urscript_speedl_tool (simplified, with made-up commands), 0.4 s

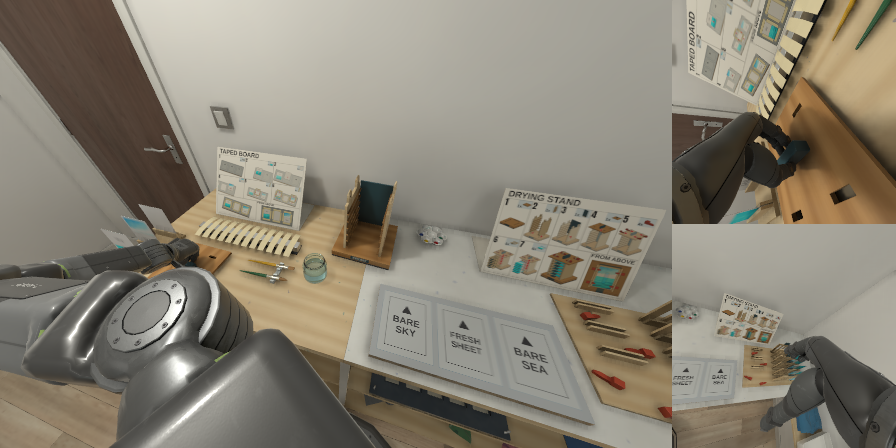R 495 38 82, 0 100 0, 71 0 70, 96, tips 15 -12 123, 21 106 124, 4 106 125, -13 107 122, -28 104 102. L -522 627 496, -45 88 13, -29 -1 -96, 13, tips 15 -29 124, 25 -57 126, 6 -58 125, -9 -40 59, -21 -39 54. Base. Head 46 42. Camera 669, 0 67 75, 100 0 0

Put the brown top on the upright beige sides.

right: speedl(in_tool([-0.001, 0.000, 0.000, 0.00, 0.00, 0.00]), a=5)
right: rq_move(0)
right: set_thumb([0.000, 0.000, 0.000])
right: set_index([0.000, 0.000, 0.000])
right: set_middle([0.000, 0.000, 0.000])
right: set_ring([0.000, 0.000, 0.000])
right: set_little([0.000, 0.000, 0.000])
left: speedl(in_tool([0.074, 0.004, -0.195, -0.10, 0.11, 0.20]), a=5)
left: rq_move(254)
left: set_thumb([0.002, -0.005, -0.002])
left: set_index([0.000, 0.003, 0.000])
left: set_middle([0.001, 0.003, -0.003])
left: set_ring([-0.002, -0.004, -0.005])
left: set_little([-0.001, -0.003, -0.003])
set_base([0.000, 0.000, 0.000])
set_head([0.00, 0.00])
